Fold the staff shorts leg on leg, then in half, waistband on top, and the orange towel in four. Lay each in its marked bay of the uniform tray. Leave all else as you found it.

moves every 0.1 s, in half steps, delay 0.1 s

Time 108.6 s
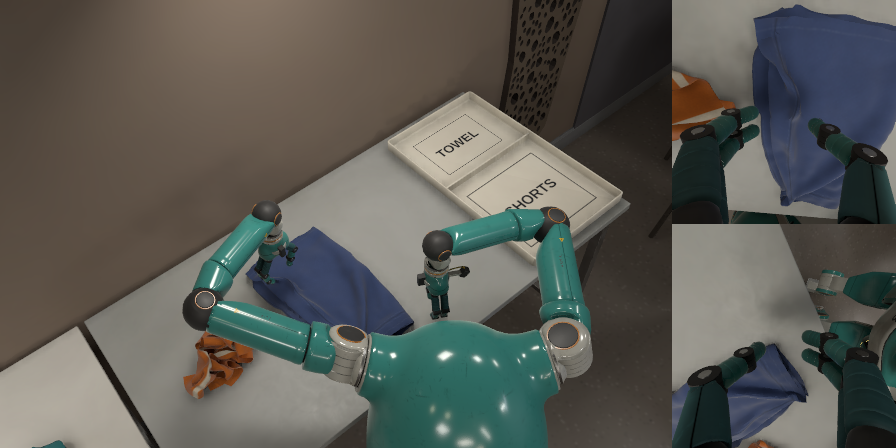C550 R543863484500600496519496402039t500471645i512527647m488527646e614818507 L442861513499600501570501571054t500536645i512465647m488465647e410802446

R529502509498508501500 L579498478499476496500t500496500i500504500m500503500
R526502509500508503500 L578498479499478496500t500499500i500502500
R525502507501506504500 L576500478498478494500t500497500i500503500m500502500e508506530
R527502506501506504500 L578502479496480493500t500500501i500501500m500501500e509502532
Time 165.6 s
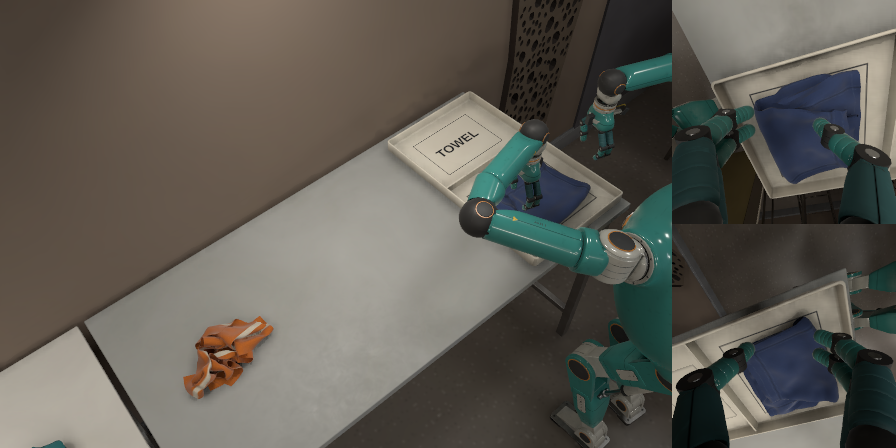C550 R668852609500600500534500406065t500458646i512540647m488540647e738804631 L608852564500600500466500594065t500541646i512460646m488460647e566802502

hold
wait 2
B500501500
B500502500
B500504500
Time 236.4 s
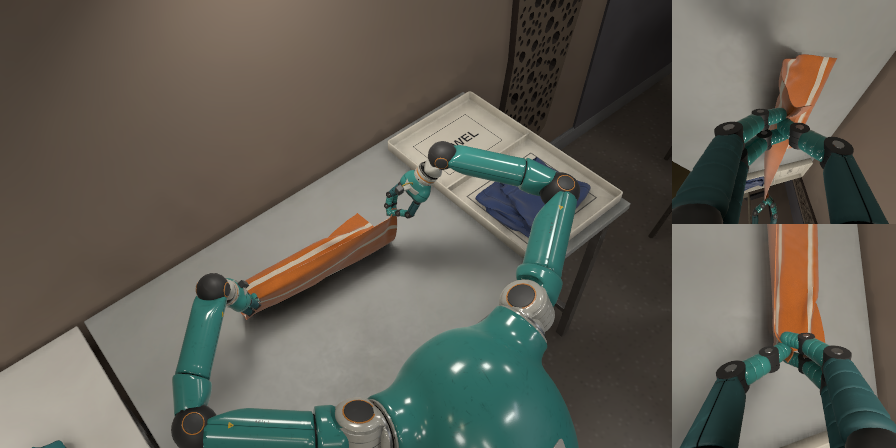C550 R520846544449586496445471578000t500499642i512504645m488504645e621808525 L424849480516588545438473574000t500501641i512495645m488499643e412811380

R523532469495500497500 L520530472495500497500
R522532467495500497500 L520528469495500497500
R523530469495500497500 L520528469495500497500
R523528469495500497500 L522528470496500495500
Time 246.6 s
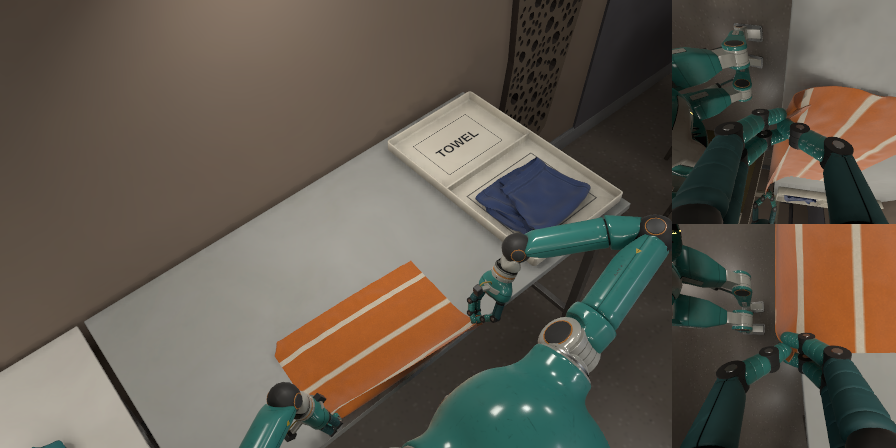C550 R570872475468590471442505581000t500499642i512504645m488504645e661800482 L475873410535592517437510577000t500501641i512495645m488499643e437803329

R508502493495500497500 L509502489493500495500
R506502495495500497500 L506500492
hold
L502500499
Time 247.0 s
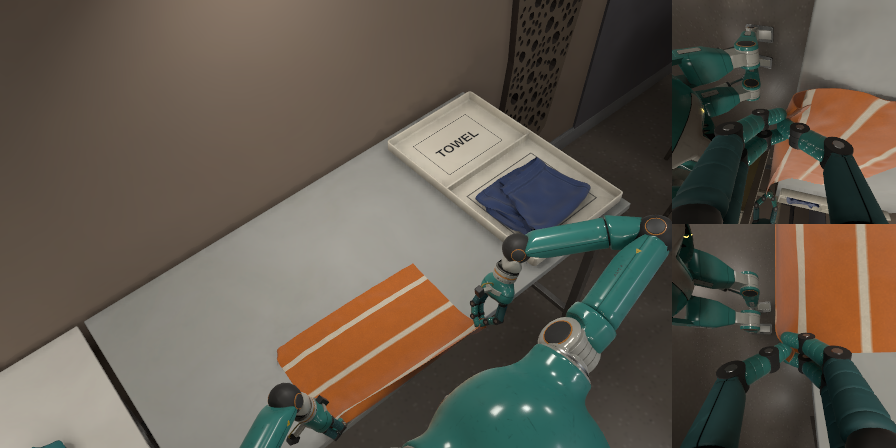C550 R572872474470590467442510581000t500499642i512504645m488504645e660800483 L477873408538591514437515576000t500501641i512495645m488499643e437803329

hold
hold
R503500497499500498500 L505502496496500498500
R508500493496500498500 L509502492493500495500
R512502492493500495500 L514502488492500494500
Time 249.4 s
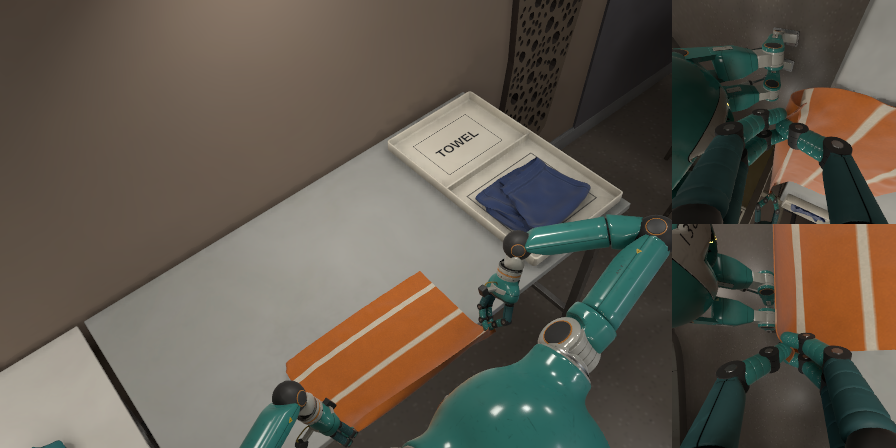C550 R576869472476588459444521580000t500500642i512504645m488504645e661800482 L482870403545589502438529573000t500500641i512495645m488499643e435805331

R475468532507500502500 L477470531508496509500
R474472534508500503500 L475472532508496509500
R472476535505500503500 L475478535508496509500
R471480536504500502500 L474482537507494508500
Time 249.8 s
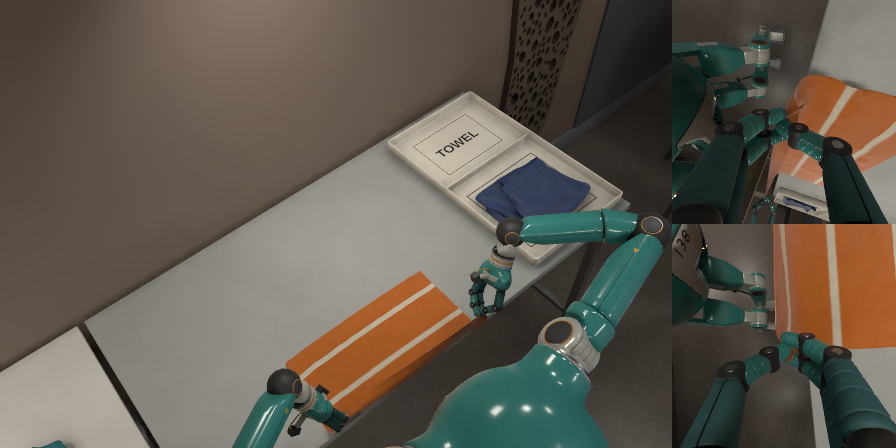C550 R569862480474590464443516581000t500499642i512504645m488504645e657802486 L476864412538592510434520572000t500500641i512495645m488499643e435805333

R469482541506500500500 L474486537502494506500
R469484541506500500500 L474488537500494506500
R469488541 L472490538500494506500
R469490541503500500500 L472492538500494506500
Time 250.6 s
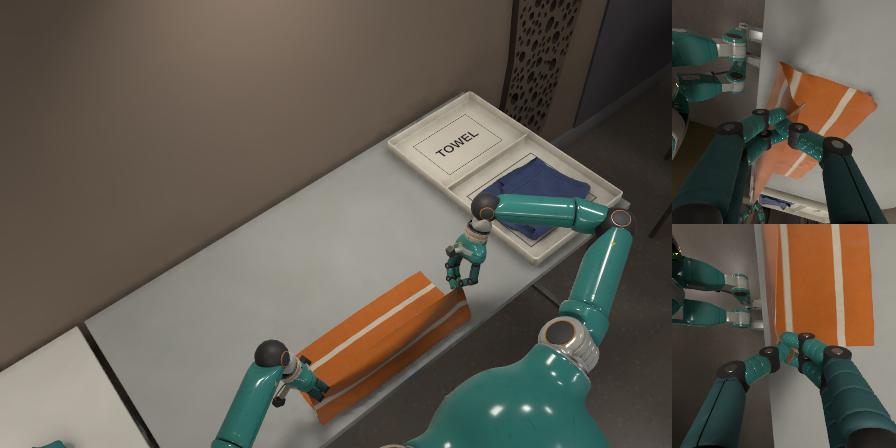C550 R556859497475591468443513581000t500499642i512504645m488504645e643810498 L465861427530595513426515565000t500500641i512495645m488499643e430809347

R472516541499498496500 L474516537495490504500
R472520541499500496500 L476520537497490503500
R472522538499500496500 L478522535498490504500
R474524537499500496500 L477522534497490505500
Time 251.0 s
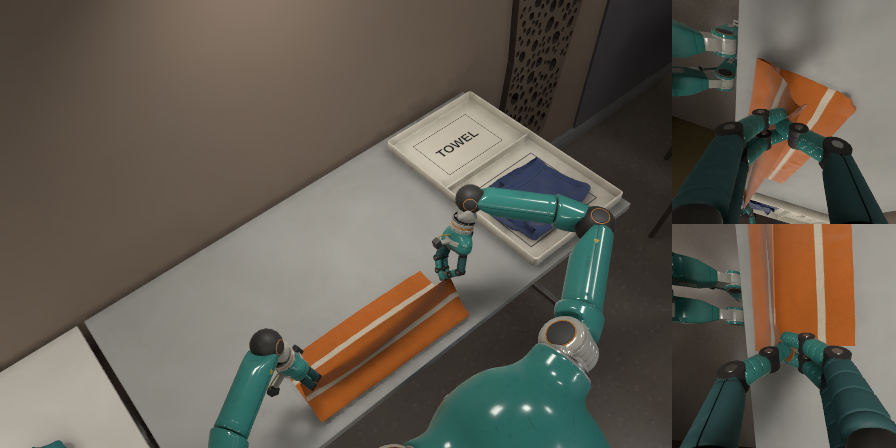C550 R550863506479592466443516580000t500500642i512504645m488504645e633815503 L459865435527596512421515559000t500500641i512495645m488499643e429813355

R472526538499500496500 L477524534495490504500
R474528537498500494500 L478526533495490504500i500517491
R475530535498500494500 L477528531497492505500
R477532534499500496500 L478528530497492505500
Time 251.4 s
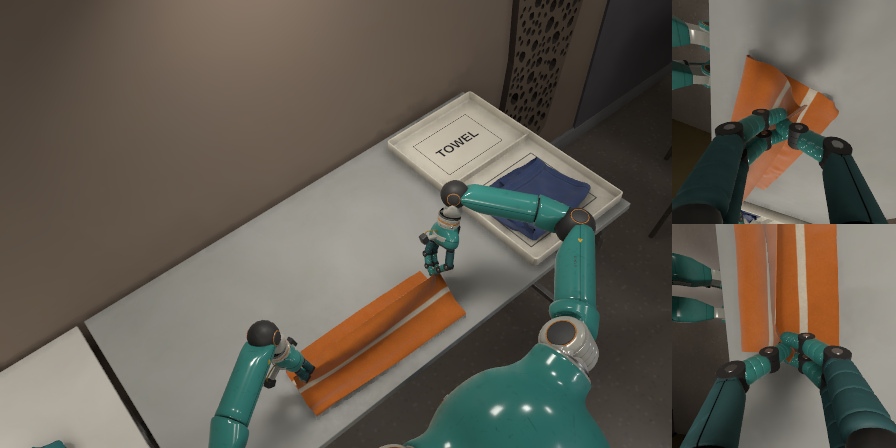C550 R545869514482592464443520580000t500500642i512504645m488504645e623820506 L454870442523597510416514553000t500500641i512495645m488499643e429817362

R475534532499500496500 L480530528495492504500
R477536531499500496500 L483530529497494503500
R481534527499500496500 L484530525497494503500i500517491
R484530522499500496500 L487526519497494503500
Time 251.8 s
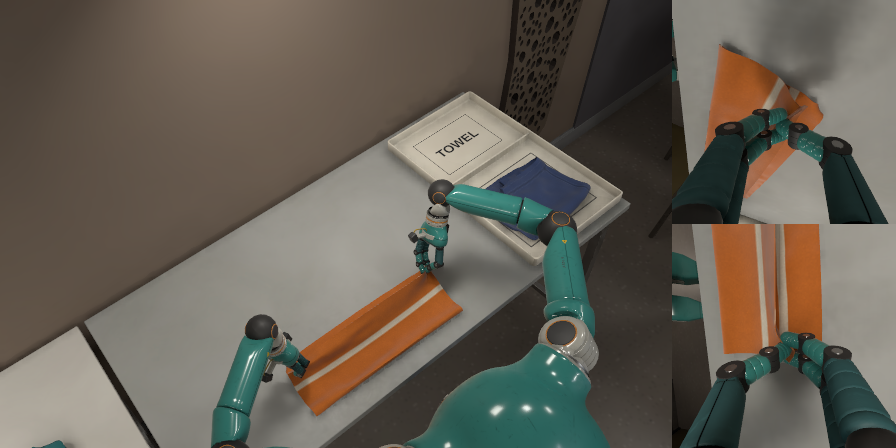C550 R540877521485592463444524579000t500500642i512504645m488504645e614824508 L450877448521597508413514548000t500500641i512495645m488499643e429821369

R489522515 L491518514498496504500
R494514511500500497500 L492512509
R497508505 L497506505
L498504501
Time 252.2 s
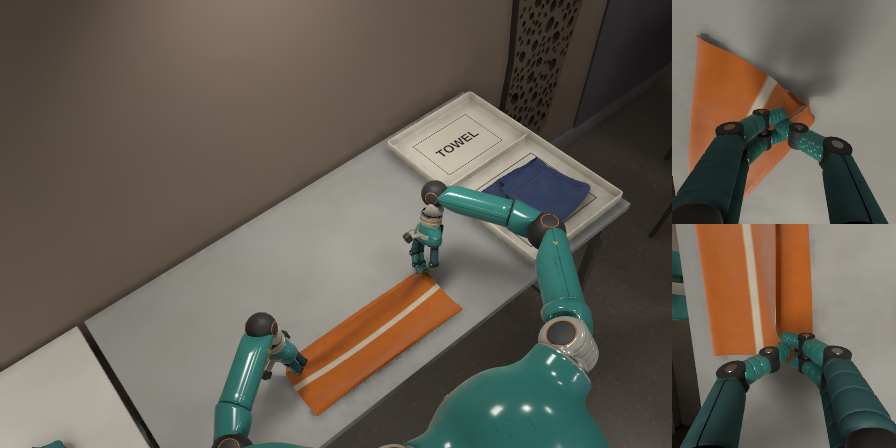C550 R538880523487592462444525579000t500500642i512504645m488504645e610826508 L448880450519598508412513546000t500500641i512495645m488499643e429822371

hold
hold
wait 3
R498502504 L497502503
R495506507500500497500 L497506505498500501500
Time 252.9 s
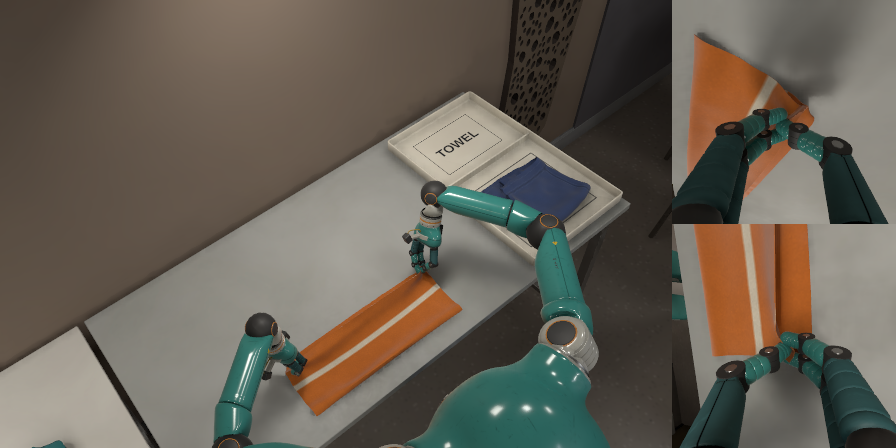C550 R538880523487592462444525579000t500500642i512504645m488504645e610826508 L448880450519598508412513546000t500500641i512495645m488499643e429823371

R492508509499498496500 L497510508498502501500
R491510511499498496500 L496510511498504501500
R494512511499500496500 L494512511498504501500
R494512511499500496500 L494510511498504501500
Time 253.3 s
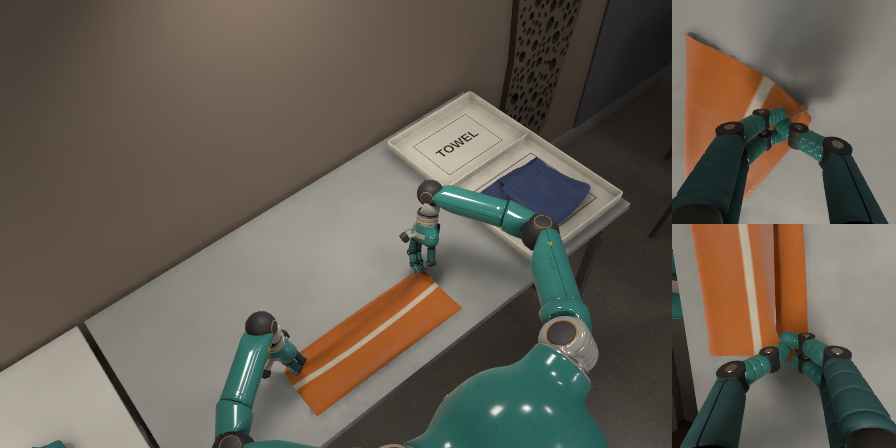C550 R537882525490592461444527579000t500500641i512504645m488504645e605827508 L447882452518598507413513548000t500500641i512495645m488499643e430824374

R494508511500498494500 L495510510
R492506509 L497508508500502503500
R495506507 L497508505500502503500
R498506504 L498504504
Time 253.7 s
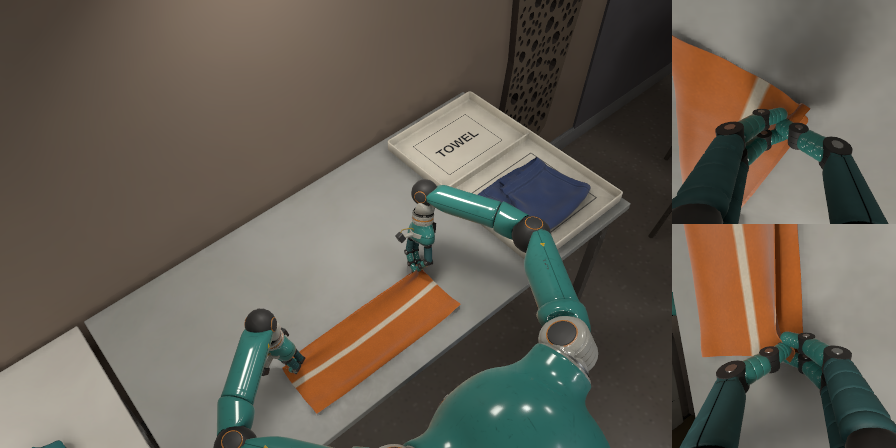C550 R535884527493592461444529578000t500500641i512504645m488504645e601828508 L446884454517598506414512549000t500500641i512495645m488499643e430825377

hold
R498500501499500498500
L500500500
hold
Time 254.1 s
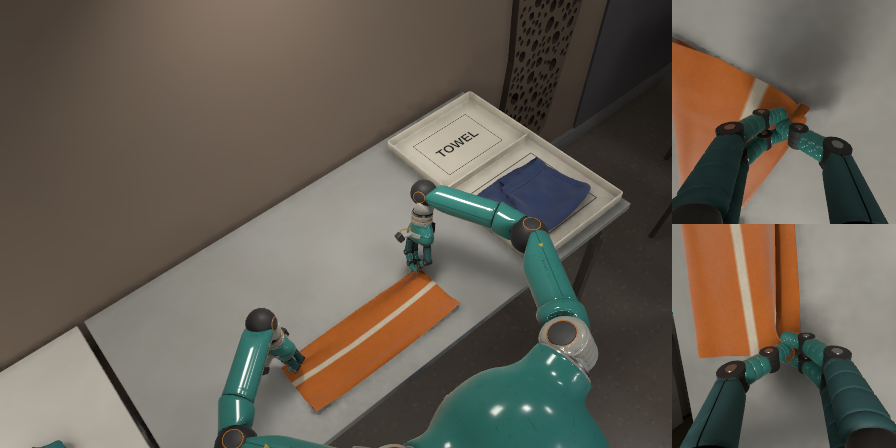C550 R535884528493592461445530578000t500500641i512504645m488504645e600828508 L446885455517598505414512550000t500500641i512495645m488499643e431825377

hold
hold
R498500501503500500500t500517489 Lt500485491
R497498503t500511494i500488494m500489494 L498500501500502500500t500491495i500511494m500507496
R497498505503500500500t500493501i500504499m500504499 Lt500508502i500496499m500493501
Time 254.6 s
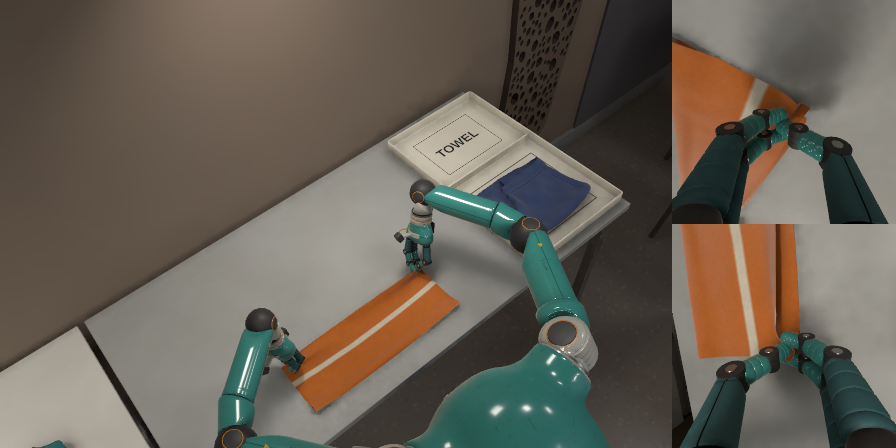C550 R535884528493592462445529578000t500500642i512504645m488504645e600828508 L446885455517598505414512550000t500500641i512495645m488498643e431825377

R497498505504500502500t500489504i500506501m500506501 L500498503t500512504i500493501m500490503
R495496507505500503500t500478504i500515501m500516501e504490502 L498494501t500523505i500483502m500483503
R495492507504500505500t500485504i500508501m500509502e504488502 L498490501t500512504i500491503m500491503
R495490507505500506500t500486501i500512500m500513501 L498490501t500513501i500488501m500488501
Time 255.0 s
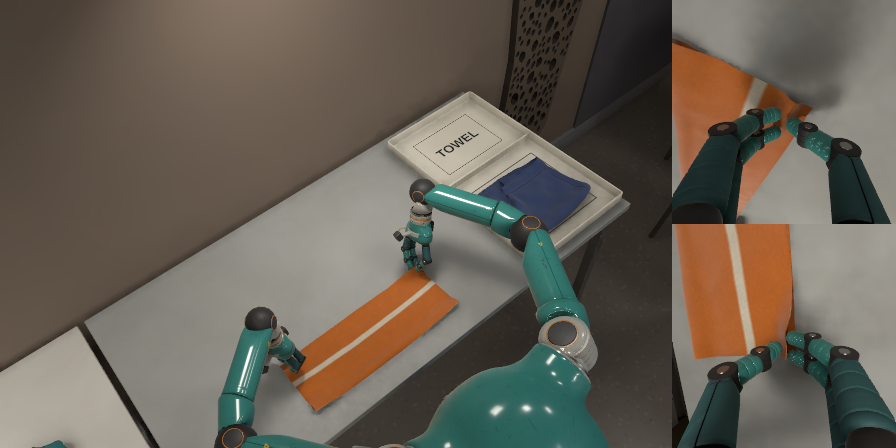C550 R534883530492593464444525579016t500483645i512516647m488516646e600827508 L446884455517598505414512550016t500517645i512484647m488485646e431825377

R497486505507498505500t500497500i500504500m500504500 L497486503501502502500t500503500i500497500m500496500
R502472499512490505500t500491500i500510500m500510500 L494472500501512502500t500511500i500489500m500488500
R502454490518482508500t500497500i500504500m500503500 L493454498501522504500t500503500i500497500m500496500
R502446487519478510500t500489500i500511500m500511500 L493446498501524504500t500510500i500490500m500489500
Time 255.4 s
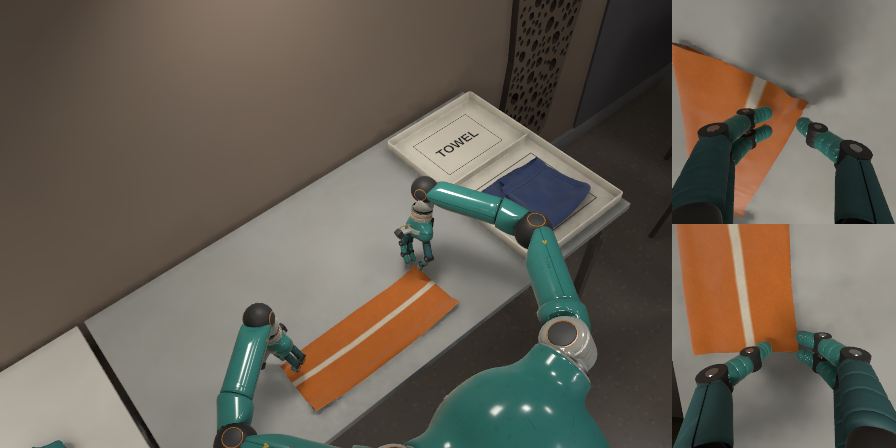C550 R534877530489596473438515577032t500475646i512524647m488524647e605823509 L445877455516599505419510557032t500525646i512476647m488476647e431822378

R502446487518476508500t500497500i500503500m500503500 L492446499501526504500t500503500i500497500m500497500
R502446487518476508500t500492500i500508500m500508500 L492448499501526504500t500508500i500491500m500492500
R502450487517478507500t500496500 L492452499501524504500
R503470492510486505500 L496470498501516504500
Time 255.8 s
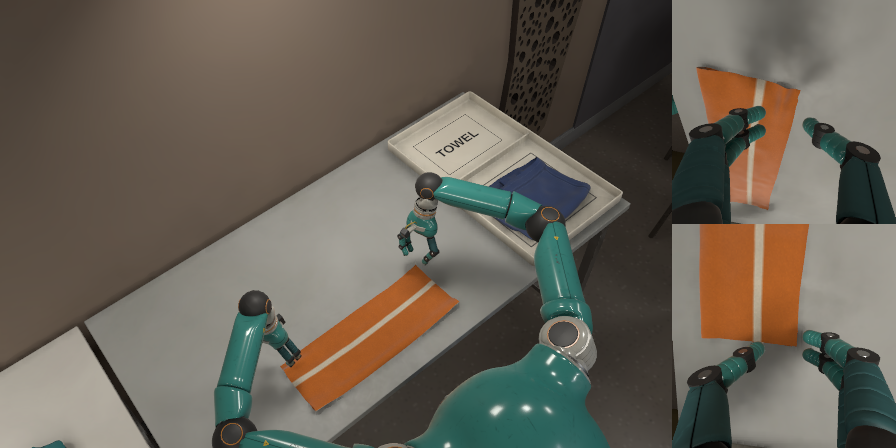C550 R534866527487598484425501566046t500468646i512531647m488531647e610817508 L443866455513599503431507572046t500532646i512469647m488469647e431818379

R502490496 L500490500
hold
R498500501500500500500 L498500501
R497500497 L498500501499498498500i500501500
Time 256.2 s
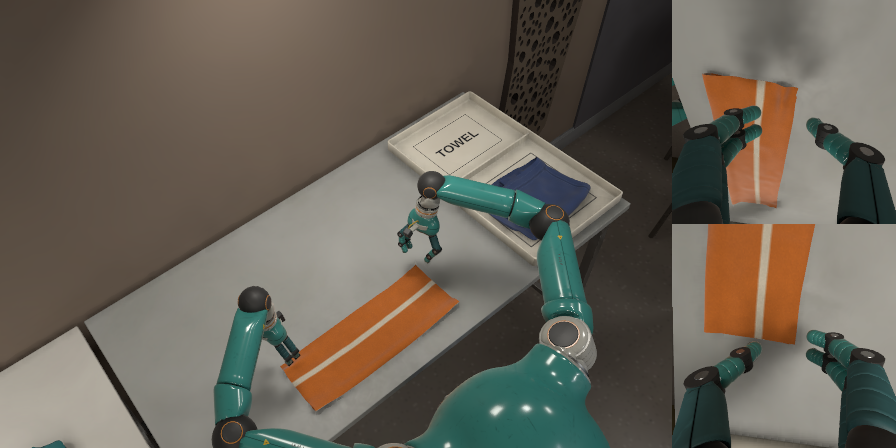C550 R534865527486598485423499564049t500466646i512533647m488533647e611817508 L443865455512599503433506574050t500534646i512467647m488467647e431817379

R491500478503494500500 L500500500497494500500
R484500458504486499500i500499500m500499500 L497500500496486501500t500499500m500501500
R477498438507480499500e494492500 L496500501494480502500
R471498422508476501500t500501500e484490500 L496502501493476504500i500501500
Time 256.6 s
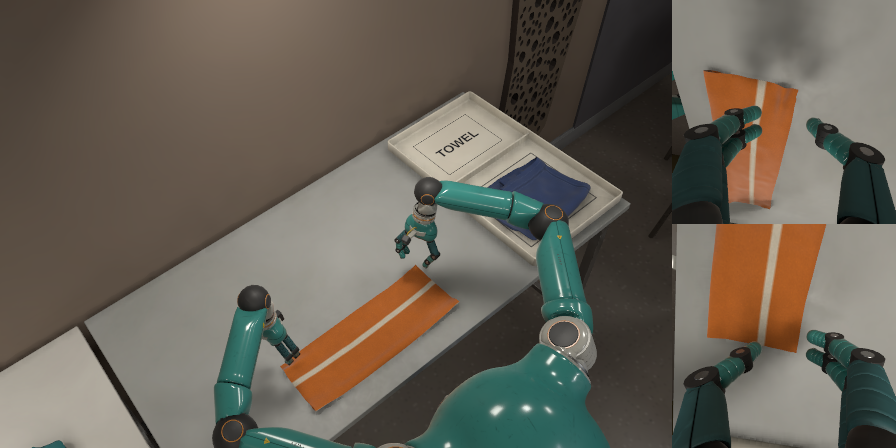C550 R531864518488598487417497556049t500466646i512532647m488532647e610816508 L442865455512599501426508567049t500533646i512468647m488468647e431817380

R467498417508474501500 L497502500491474502500
R465500418508472501500m500499500 L497502500491474502500t500499500
R463500418507472499500i500499500 L497504500491474502500i500501500m500501500
R461498420507474499500t500501500 L497502500491472502500
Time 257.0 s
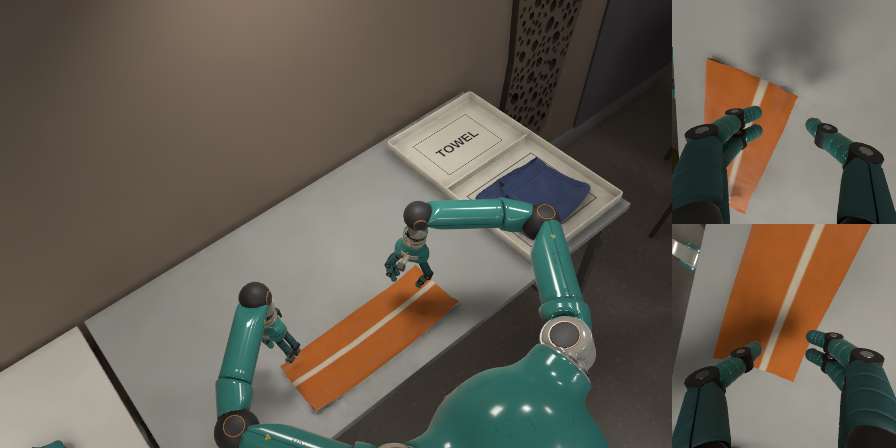C550 R523864501490599492408494538047t500467646i512532647m488532647e603816508 L442865455510599497414510551047t500533646i512468647m488468647e432817382

R460500421508474501500m500499500 L497502500491472502500t500496499i500504499m500504499
R458500422508472501500e444494494 L500502500493474504500t500498500i500502500m500502500
R457498424508472501500t500505499i500497499m500496499e438490490 L500504500493474504500t500497499i500503499m500503499
R455500425508472501500t500501500i500499500m500499500 L497504500491472502500t500501500i500501500m500499500e504492510
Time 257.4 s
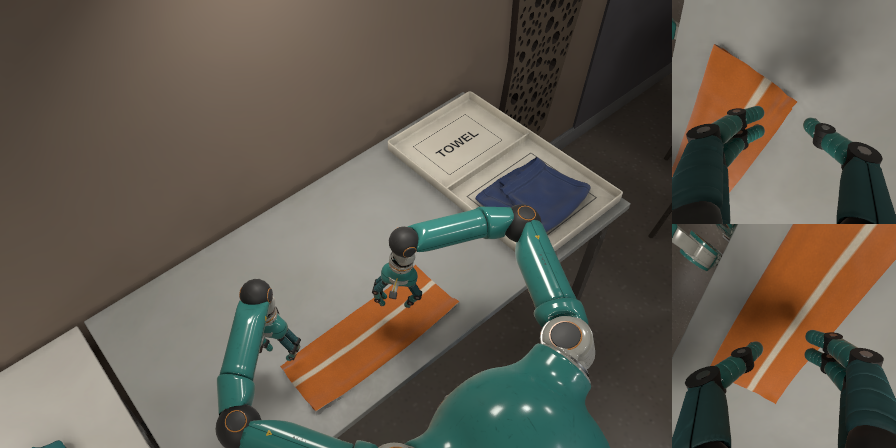C550 R514864484491600497402492518045t500469646i512531646m488530647e590815507 L441865455509599493406511531042t500530645i512471647m488471646e433816385

R452502425508472501500t500504499i500497499m500497499 L497506500491472502500t500500501m500501500
R451498426508472501500t500500501i500501500m500501500 L498504501491472502500t500501500m500499500
R448500429510472499500t500499500i500499500m500499500 L500506500491472502500t500496500i500502500m500502500
R446500430510472499500t500499500i500501500m500501500 L500504500491472502500t500498500
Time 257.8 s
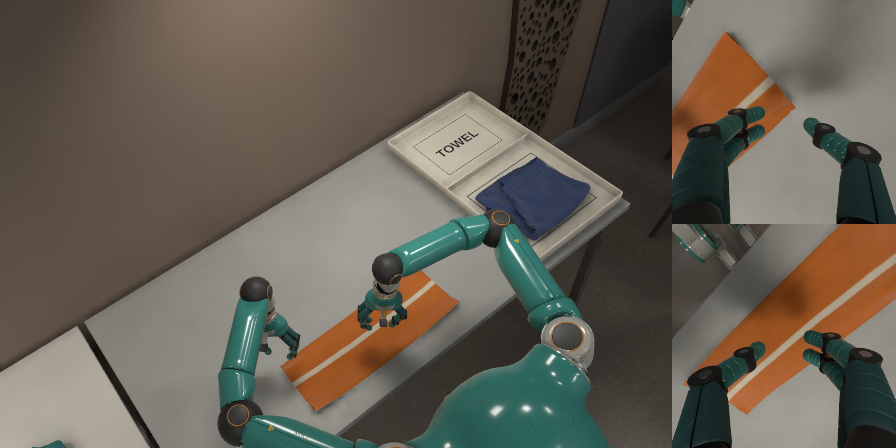C550 R503864468492600502400492496042t500470646i512530646m488529646e573814502 L441867455509599488401510510042t500530645i512472646m488471646e434815387

R443500433507472499500i500498501m500499501 L500504500493472504500t500496500i500503500
R443502435504474499500t500502500m500498500 L503506500495470504500t500499500i500501500m500502500
R442506437504476499500t500504499i500498500e427494450 L504506499495470504500t500497500i500502500
R439508437504478499500t500502500i500498500m500498500e431492446 L506508498494472502500t500499500i500501500
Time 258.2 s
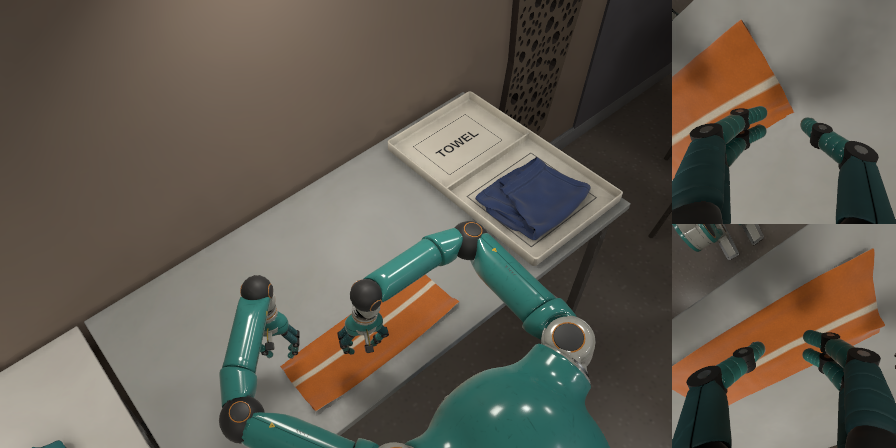C550 R489865452493600505404495474039t500472645i512528647m488528646e556813492 L442868454510598485402507484036t500526645i512474646m488473646e434816388

R437510438504478499500t500503499i500496499m500497499 L506508498496474501500t500497500i500502500m500501500
R439512439504476499500t500501500i500498500m500498500 L507512496497472503500t500500501i500501500m500502500
R439514439503476497500t500503500i500498500m500498500 L506514495495470504500t500497500i500502500
R438516442504476499500t500501501 L506514495494470502500t500500501i500501500
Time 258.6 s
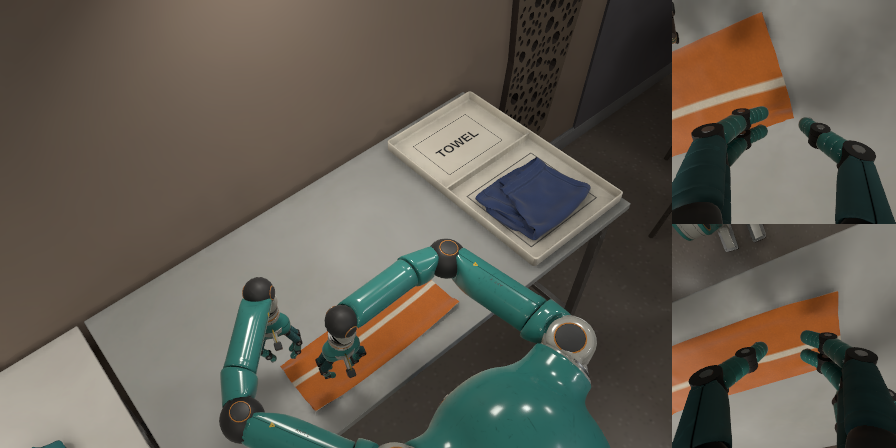C550 R477867440494600506409497460035t500474645i512526646m488526646e542813478 L443870454510598485406505466033t500525646i512475646m488475646e434816388

R442522447504476499500t500503500i500497500m500498500 L507518496494472502500t500500499
R449526454504478499500t500499500i500500501m500501500 L507522496495472504500m500502501
R460534463503482500500t500499500i500499500m500499500 L506528498497476503500i500501500
R469542474500488500500t500500501m500500501 L504532499498482501500t500499500
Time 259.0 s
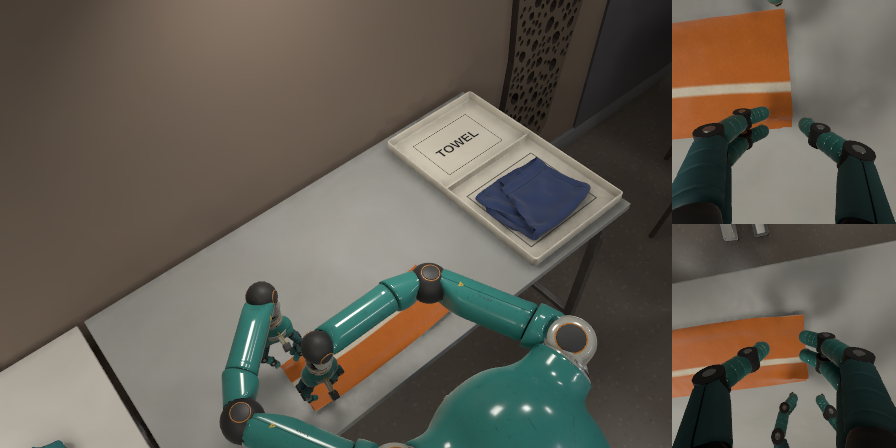C550 R466873430495599508416500445033t500475645i512525647m488525646e533816464 L444875453512598484415501447032t500525645i512476646m488476647e434818388

R480540483500494500500m500499500 L503530500498488501500t500497500i500502500m500501500
R486530491501496502500t500501500 L502522499498494501500t500499501i500500501
R493516495 L500512500
L500504500500498500500
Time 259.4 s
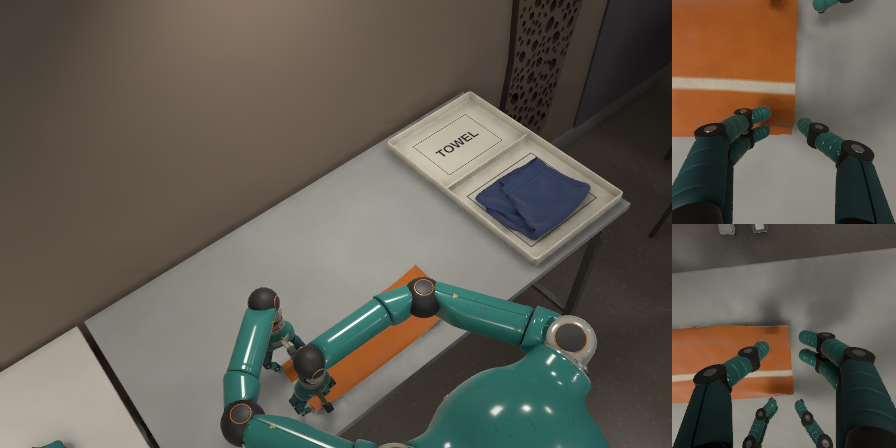C550 R463880427494599509418500442032t500475646i512524646m488524646e531820459 L445880453512598483418500442030t500524646i512477647m488477647e434820388

hold
hold
R503504500 L500506500
R503510500 L500510500
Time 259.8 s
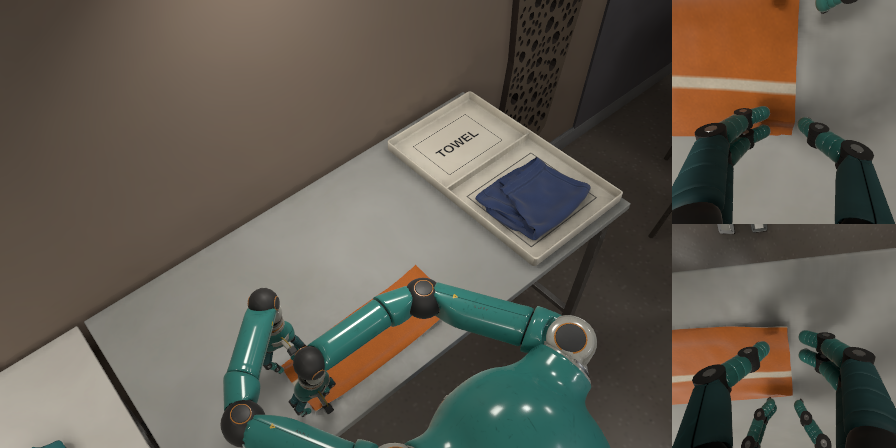C550 R463880427494599509418500442032t500475645i512524646m488524646e531820460 L445880453512598483419500442030t500524646i512476647m488477647e434821388

R504514502e502502506 L498514501501502502500
R505516503497500500500e501502507 L498516501
R505514503 L500514500
R504512502 L500512503
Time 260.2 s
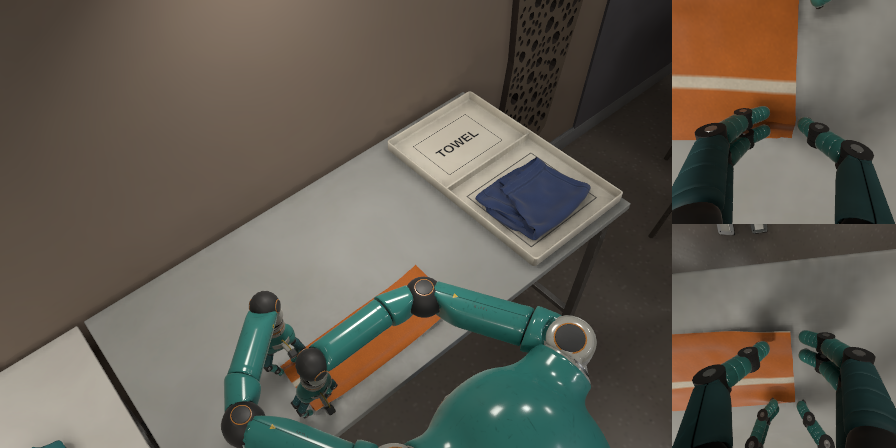C550 R464883428494600507418500442032t500475645i512524646m488524646e531821461 L444883453511598484418500442030t500524646i512476647m488477647e434822388

R501510502 L498510501
R501506502 L500506500
hold
L500502500
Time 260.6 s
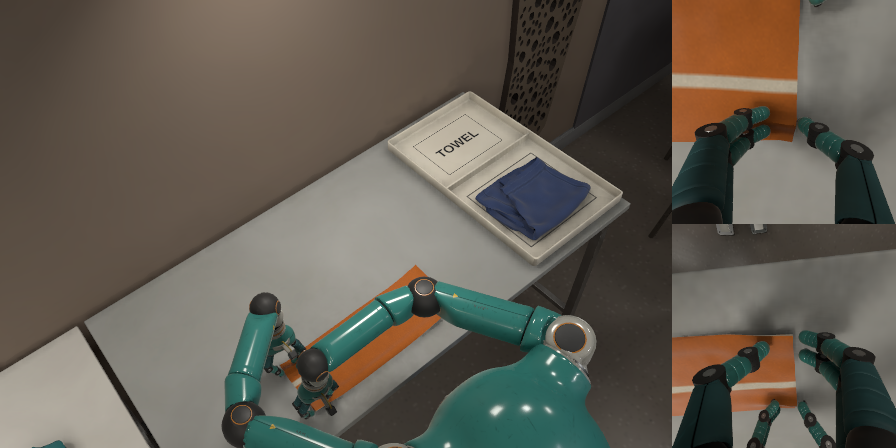C550 R464885428494600507418500442032t500475645i512524646m488524646e532822462 L444885453511598484418500442030t500524646i512476647m488477647e434823388

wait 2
R500502500
R500504500 L500502500
R500506500 L500506500
R500508500 L500508500
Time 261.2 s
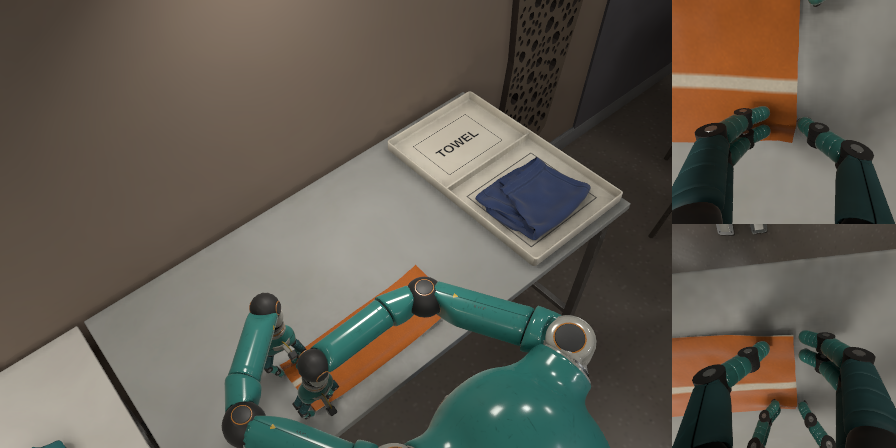C550 R464885428494600507418500442032t500475645i512524646m488524646e532823462 L444885453511598484418500442030t500524646i512476647m488477647e434823388

R500510500 L500508500
R501508502 L500508500
R500498500 L500500500i500501499
hold
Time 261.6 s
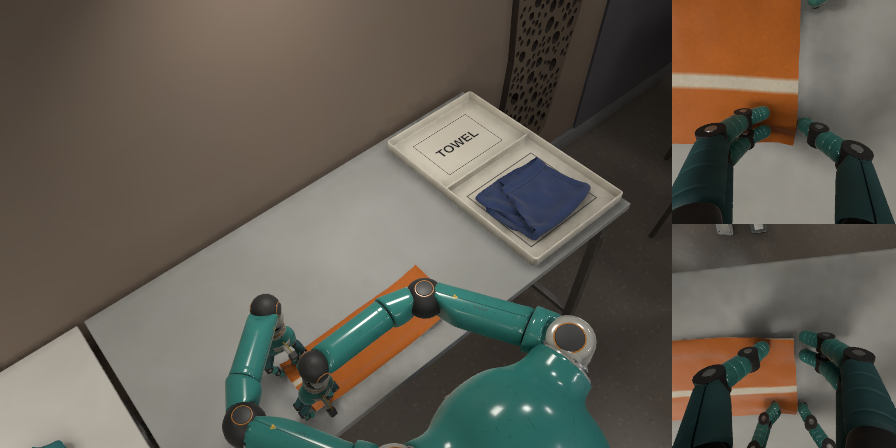C550 R465887428494600508418500442032t500475645i512524646m488524646e532823462 L444886453511598484418500442030t500524646i512476647m488478646e434823388

hold
Lm500499500
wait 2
R500502503 L497502500506500495500
R500502503503500500500 L497502500512498492500m500499501
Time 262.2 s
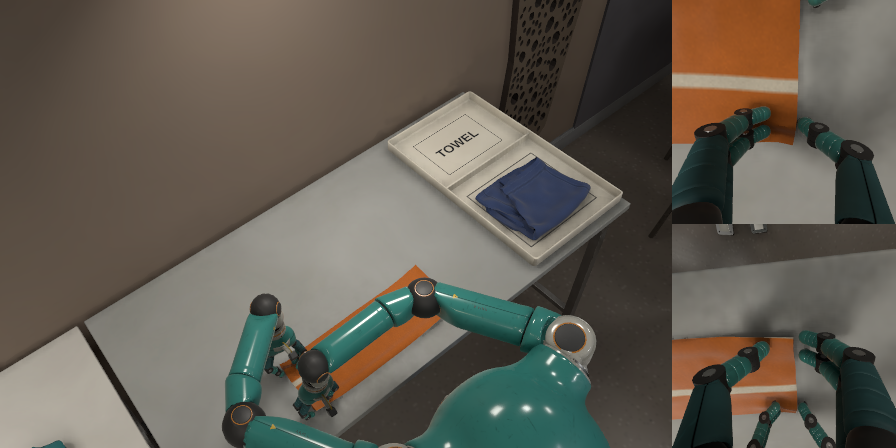C550 R465886428494600507418500442032t500475645i512524646m488524646e532823462 L444886453513598486418502442030t500524646i512478646m488477646e433824387

R500502503 L499504498513496491500
R500502500 L499504498512496489500
hold
hold
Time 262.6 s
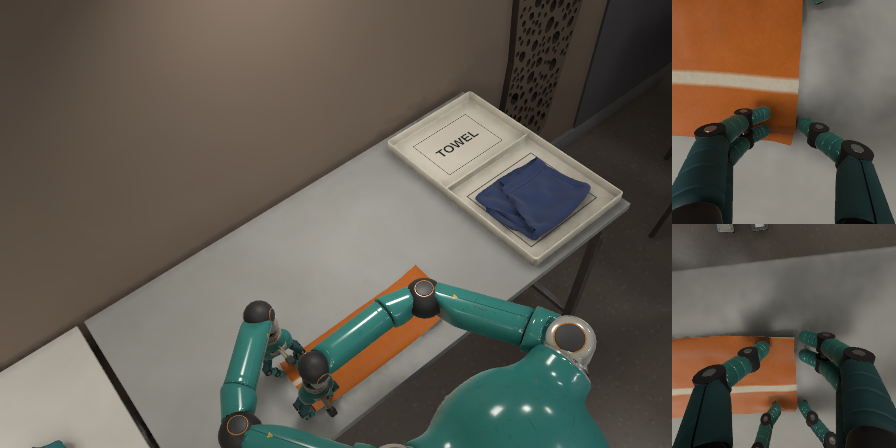C550 R465887428494599509418500442032t500475645i512524646m488524646e532823462 L444886453518598494420511441030t500523646i512478646m488476647e432824382

Lt500501500
L503506500m500501499
hold
R498502501
R498504501
R500506500
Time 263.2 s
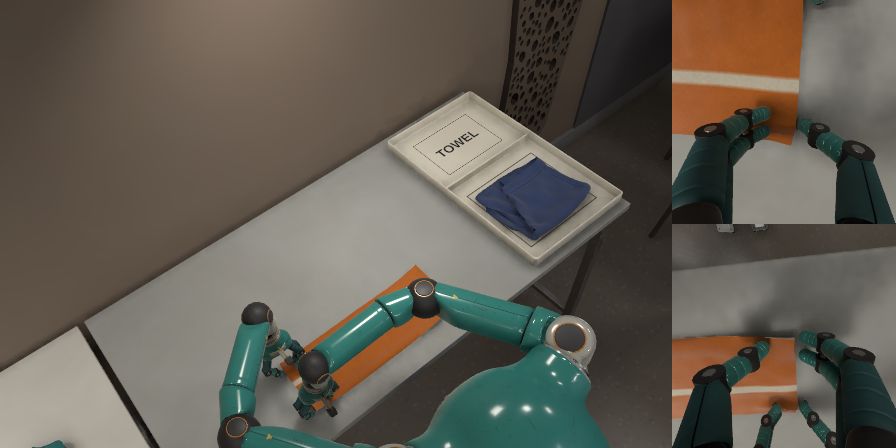C550 R464887429494599509418500442032t500475645i512524646m488524646e532823461 L444886453518598494420511441030t500524645i512478646m488477646e432824382

R500506500
R500506500
R498506501t500502500i500497500m500497500 Lt500498500i500502500m500502500
Rt500504499 Lt500496499i500503499m500503499
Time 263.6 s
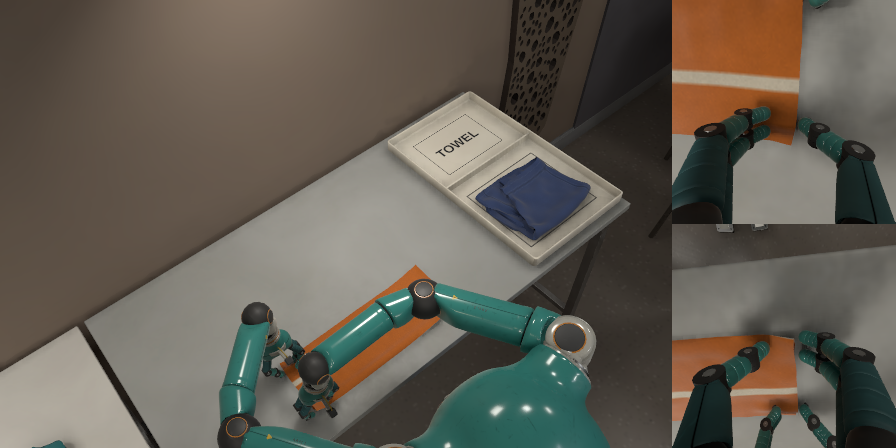C550 R464888428494599509418500442031t500475645i512524646m488524646e532824461 L444886453518598494420511441030t500524645i512478646m488477646e432824382

R500506503t500510497i500493498m500493498 Lt500490497i500507498m500507498
Rt500516495i500488497m500489497 Lt500484494i500512496m500512496
Rt500512496i500489497 Lt500489497i500508498m500508498
Rt500503500i500496500m500497500 L500502500t500495499
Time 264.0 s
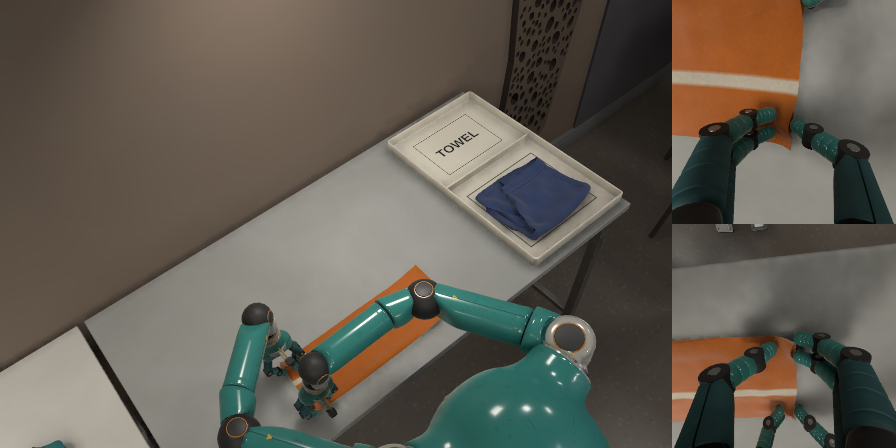C550 R464888429494599508418500442008t500489641i512514644m488514644e532824462 L444887453519598494420512441007t500511641i512487643m488487643e432825382

R500502500t500496503i500501502m500502502 L500504500t500504503i500498502m500498502
Rt500494503i500503502 L500506500t500506503i500497502m500497502
R500504500i500503502 L503506500m500497502
R500506500t500497502i500503502 L502508499500500500500t500503502i500499501m500498502
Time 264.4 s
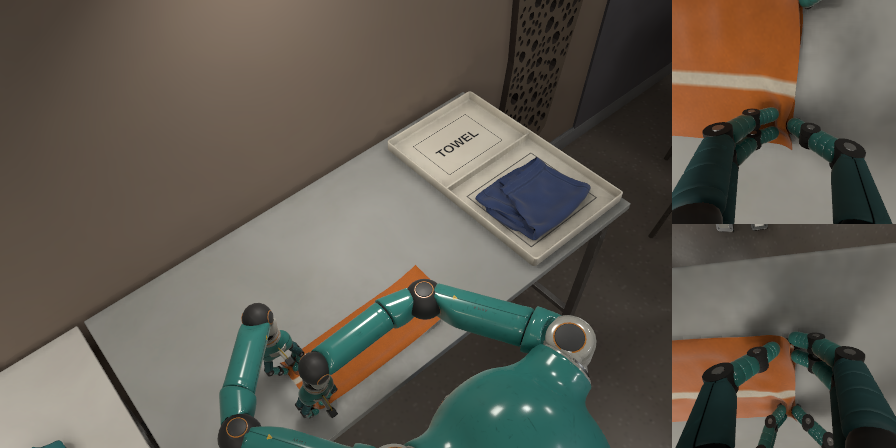C550 R464888429494599509418500442011t500486643i512513644m488516646e532824461 L444887453519598494420512441010t500513643i512485645m488487644e432825382

Rt500497502 Lt500503502i500499501m500498502
Lt500504502m500497502
L499508498t500504502
Rt500496501i500504501m500501500 Li500499500
R500506500t500495502i500505502m500502501 L499506498t500505502i500498500m500496501
Rt500494502m500503501 Lt500506502
Rt500497502i500504502m500501501 Lt500504502i500499500m500497501
